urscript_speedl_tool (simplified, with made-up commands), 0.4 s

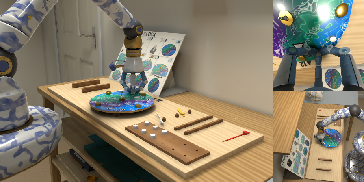R -14 311 1049, 0 100 -1, 2 1 100, 8, tips 0 -12 131, 10 6 132, -11 6 131. Base. Camera 355, 0 28 96, 100 1 0

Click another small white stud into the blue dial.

speedl(in_tool([0.002, 0.000, 0.018, 0.00, 0.00, 0.00]), a=5)
rq_move(255)
set_thumb([0.000, 0.000, 0.000])
set_index([0.000, 0.000, 0.000])
set_middle([0.000, 0.000, 0.000])
set_base([0.000, 0.000, 0.000])
